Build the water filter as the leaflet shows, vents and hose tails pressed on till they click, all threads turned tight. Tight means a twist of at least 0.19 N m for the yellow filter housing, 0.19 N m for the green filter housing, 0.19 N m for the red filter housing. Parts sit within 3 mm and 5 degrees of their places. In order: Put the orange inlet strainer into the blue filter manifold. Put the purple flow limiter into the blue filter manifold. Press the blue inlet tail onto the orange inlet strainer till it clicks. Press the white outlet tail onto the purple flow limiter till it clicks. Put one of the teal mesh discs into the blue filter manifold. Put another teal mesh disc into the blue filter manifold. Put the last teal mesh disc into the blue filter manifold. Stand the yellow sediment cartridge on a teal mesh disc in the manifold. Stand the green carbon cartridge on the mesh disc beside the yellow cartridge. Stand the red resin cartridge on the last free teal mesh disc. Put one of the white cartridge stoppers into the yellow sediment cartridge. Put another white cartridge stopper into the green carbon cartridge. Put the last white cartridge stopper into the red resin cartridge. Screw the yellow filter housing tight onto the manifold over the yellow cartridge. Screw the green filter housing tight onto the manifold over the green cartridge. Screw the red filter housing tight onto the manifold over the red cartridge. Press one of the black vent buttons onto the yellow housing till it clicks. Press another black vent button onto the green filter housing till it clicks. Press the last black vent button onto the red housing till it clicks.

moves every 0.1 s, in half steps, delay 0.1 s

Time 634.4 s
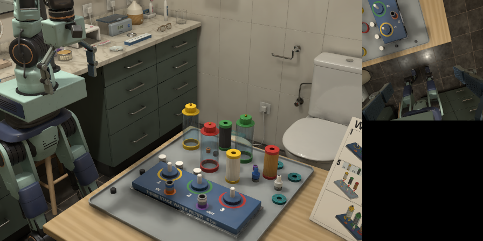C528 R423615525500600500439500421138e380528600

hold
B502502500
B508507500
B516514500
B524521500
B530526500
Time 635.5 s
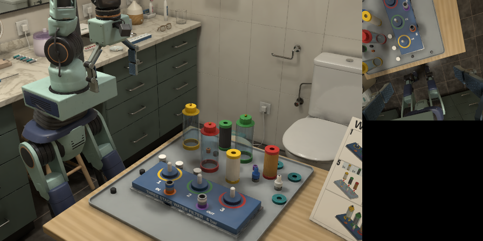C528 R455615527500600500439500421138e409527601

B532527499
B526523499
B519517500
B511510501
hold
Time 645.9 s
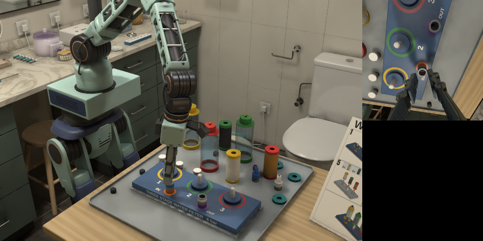C528 R488674502486599503487501401027e474558570

R575462506500504500503
R599472511500504500500
R603478518500506497500
R603482526499508496500e536526518
R602486535499508496500
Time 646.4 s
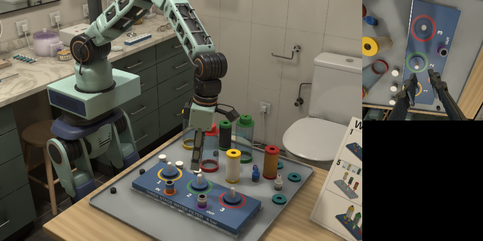C528 R513664506488599503481500402030e480561575

R602488543500506497500
R598488547500506497500
R592490556499508496500
R589492564499508496500
R582500571500506497500
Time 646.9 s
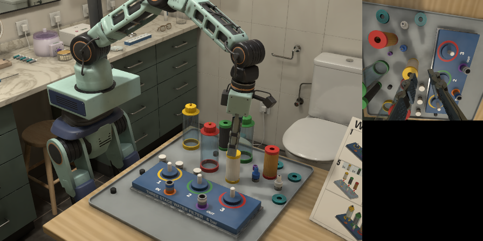C528 R536661519491600502475500403030e486566579

R575514572500506497500
R564542569500506497500
R550564561500504497500e530532532
R533574543500502497500
R519572523
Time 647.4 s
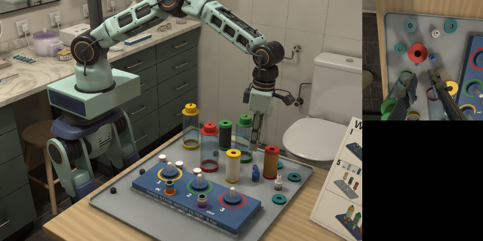C528 R553671537492600503470500405030e494573588

R508558509
R503544503
R500524503
R499512501500502500500
hold
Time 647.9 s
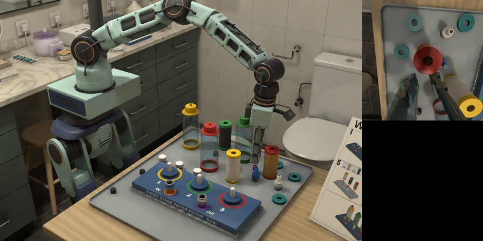C528 R555683539493600502470500405030e497579588

hold
hold
R500510500
R500522500
R500528500
R500526500
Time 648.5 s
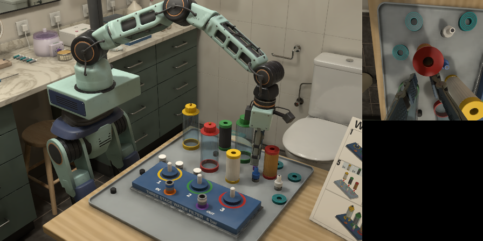C528 R555687539493600502469500405030e498581588

R500520500
R500516500
R500510500
hold
hold
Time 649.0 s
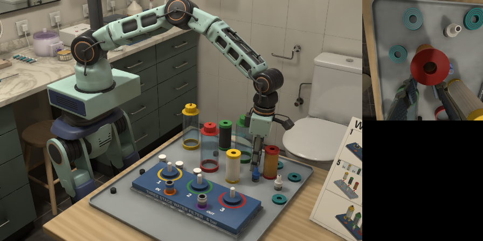C528 R555691539493600502469500405030e499583588

R500500500500500500481
hold
hold
hold
hold
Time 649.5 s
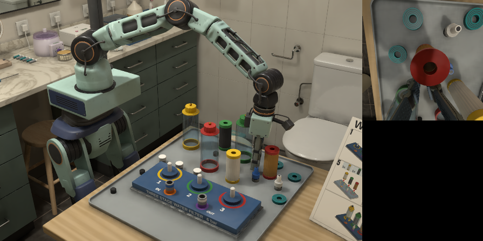C528 R555691539493600502469500405014e499583587

hold
R500478500
R499454499
R497430497
R492418491
R485410481
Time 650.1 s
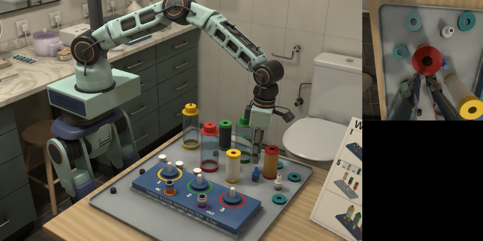C528 R555680539493600502469500405014e496576588

R475410468e476460495
R461420454e473464487
R450438442e472472477
R441464429e475482468
R435482424
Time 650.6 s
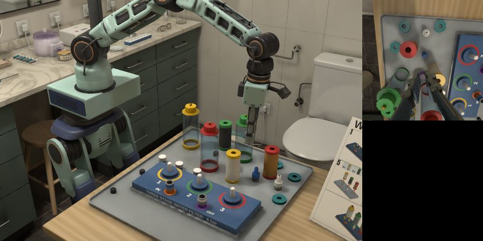C528 R547660529493600502469500405014e490568586

R435498424
R434508422
R434518422
R435522424
R437522425
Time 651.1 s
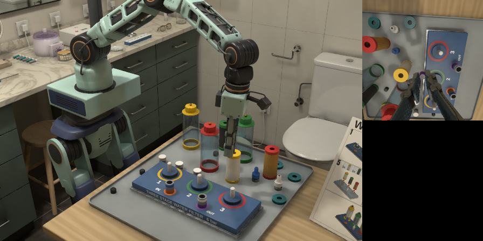C528 R529660508493600503469501405014e484567574

R438522426e485520456
R445524434e488524459
R456522445
R466520458
R478518474
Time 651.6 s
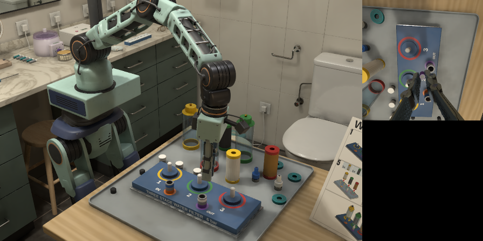C528 R514666489493600503469501405014e479572562

R489514488
R496508496
hold
hold
hold
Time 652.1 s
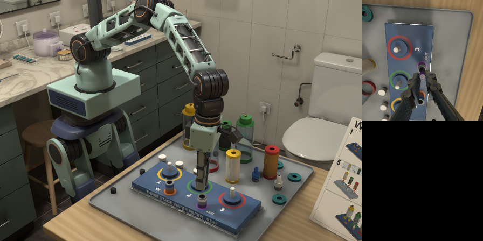C528 R510669485493600503469500405014e478574559

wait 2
R501512499
R503524500
R500526500
R500520500
R500516500
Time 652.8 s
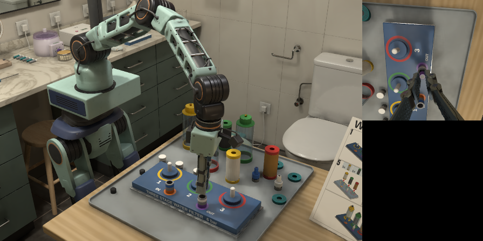C528 R511673485493600503469500405014e479576558

R500516500
R500512500
R500508500
R500504500
hold
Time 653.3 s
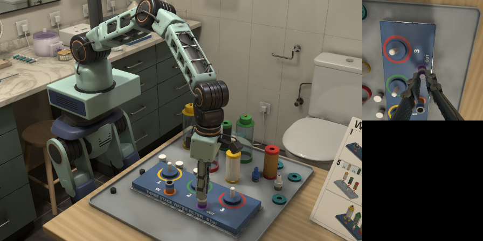C528 R511677485493600503469500405014e479577558

hold
R500500500501500499513
hold
hold
hold
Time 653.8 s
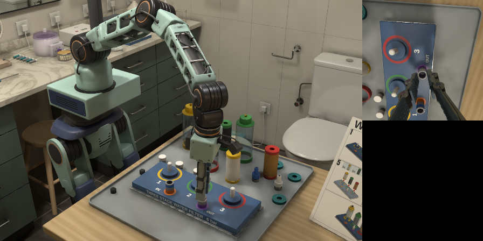C528 R511677485494600503469501405027e479577557

hold
hold
R500480500
R507462502499498499500
R535464508499492499500
R568480516500484500500
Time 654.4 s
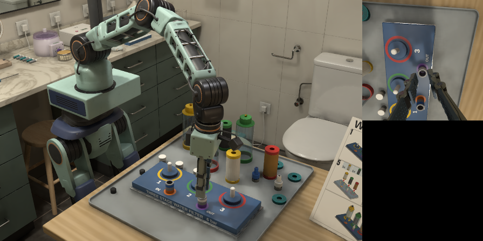C528 R511673485494600503470501405027e479575558

R587492525501478499500
R590498533500476497512
R585500543499476496500
R584500553500476494500e529514528
R574502562500476497500
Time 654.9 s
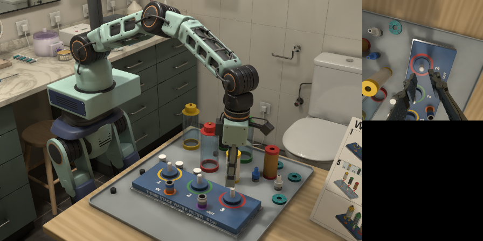C528 R533670493495600502489501401036e484581561

R566504569500476497500
R558504578499476496500
R546506580499476496500
R536512579500480497500
R528514567500484497500
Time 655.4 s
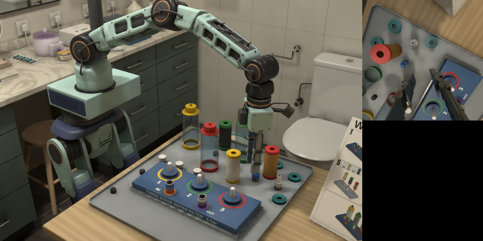C528 R550671515499600500513501401039e491577575

R516516546500488497500
R508516531501492499500
R503512514
R503508506
R500504500500500500500
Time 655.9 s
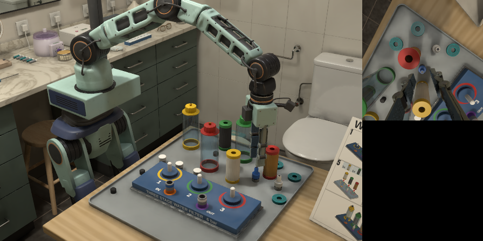C528 R553675524500600501521501402039e492575579

hold
R500500500
hold
R500502500
R500520500
R500540500
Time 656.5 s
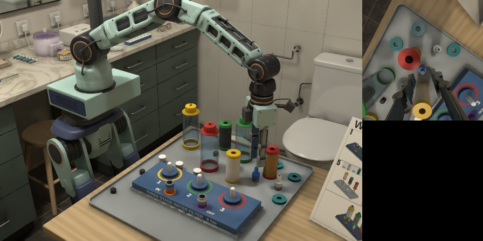C528 R554676524500600500521501402039e492575579

R499548501
R500544500
R500536500
R500526500
R500516500
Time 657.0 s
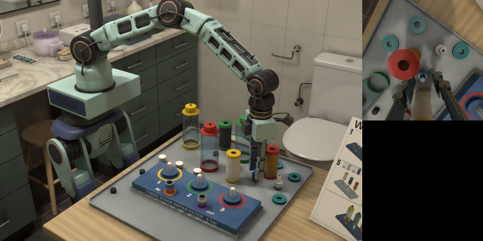C528 R553688525500600501521501402039e494581577

R500508500
Re504504504
hold
R500500500500500500481
hold
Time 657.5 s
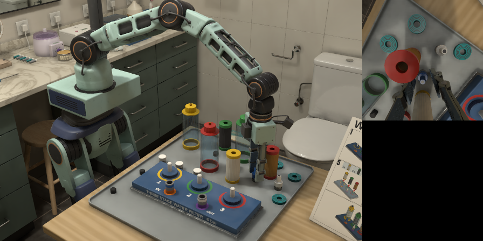C528 R553689525500600501521501402039e495582577

hold
hold
hold
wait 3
R500478500500500500490
R500452500
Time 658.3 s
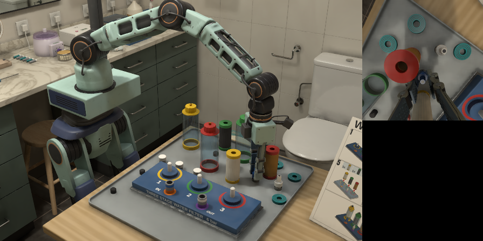C528 R553689524500600501521501402023e495582577

R497428500
R493412498
R482402495
R472402491
R454412483e466448508
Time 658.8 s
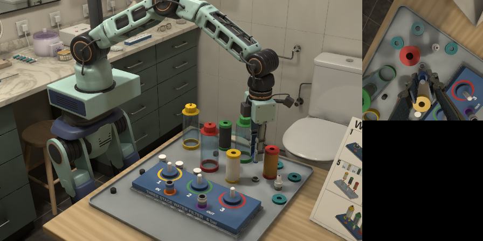C528 R552669524500600500521500402022e490571579

R433430476e460446508
R416462473e458448502
R406492468e459456498
R400512465
R400518465
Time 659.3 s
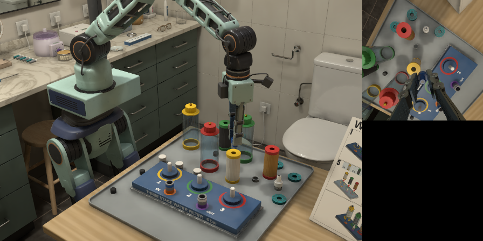C528 R533654517500600501521500402022e479557581

R402518467
R402520467
R402522467
R403524468
R414524471
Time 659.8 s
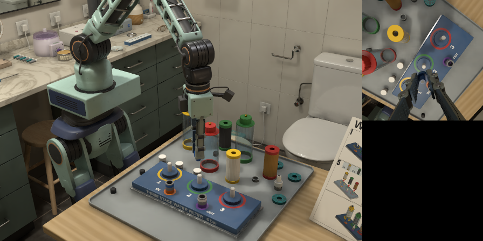C528 R506660508500600501521501402022e468550576

R428522477e486498486
R449522485
R468520489
R483514494
R494508497
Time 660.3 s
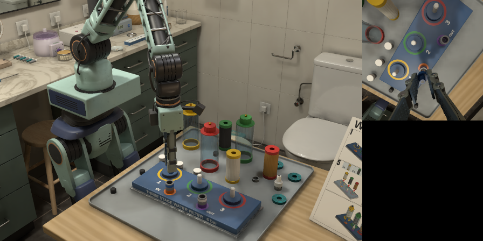C528 R489666502500600501521501402022e464549572

hold
R500500500
hold
hold
hold
R501512501
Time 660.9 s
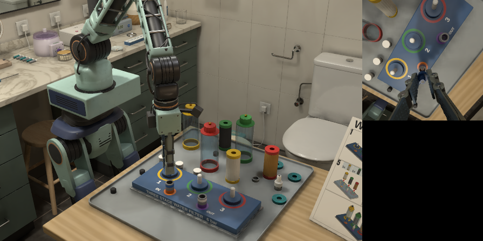C528 R488667502500600501521501402022e464549571

R501524501
R500526500
R500520500
R500516500
R500514500
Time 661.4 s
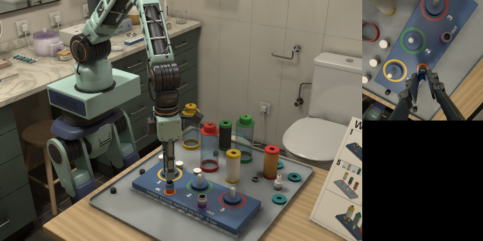C528 R488673502500600501521501402022e465552569

R500516500
R500520500
R500524500
R500530500500500500500
R500534500
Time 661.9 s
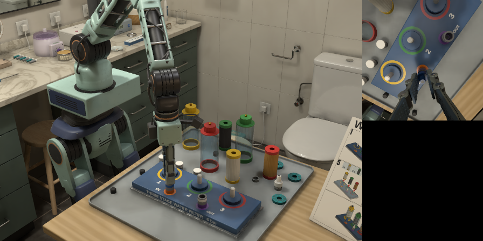C528 R488675502500600500521500402022e466553568

R500542500
R500542500
hold
hold
R500522500
R500512500
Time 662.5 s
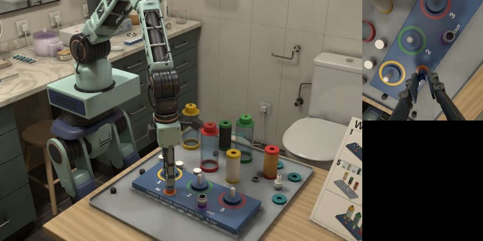C528 R488677502501600500521500402022e466554567

R500504500
R500496500
R500494500
hold
hold
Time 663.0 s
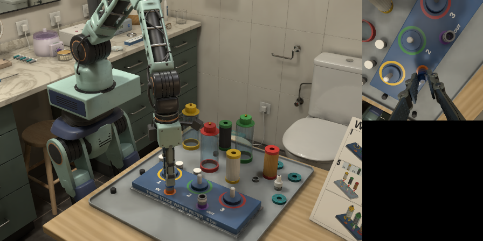C528 R488677502500600500521500402022e466553568

R500494500500500500514
hold
hold
hold
hold
hold
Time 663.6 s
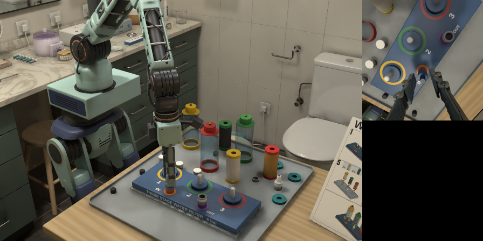C528 R488676502500600500521500402036e466553568

hold
hold
R500478500
R503454500
R516432502500508500500
R535428505500518500503e505484531
